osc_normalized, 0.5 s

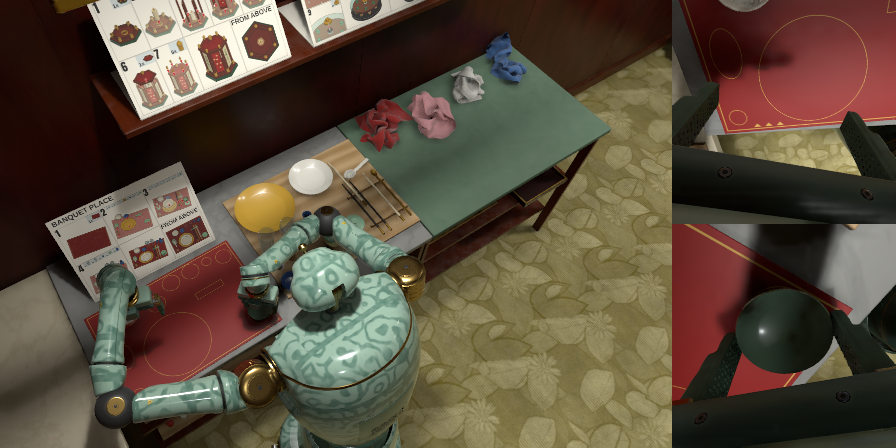R 371 83 48, 0 1 -100, -75 -66 -1, 81. L 477 390 196, -1 0 -100, -34 -94 0, 110. Base. Camera -295 358 1627, 41 -34 -84, -60 -80 3

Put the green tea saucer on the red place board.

[0.005, -0.001, -0.042, 0.000, 0.000, 0.000, -0.24, 0.000, 0.000, 0.000, 0.000, 0.000, 0.000, -1.00, 0.000, 0.000, 0.000]
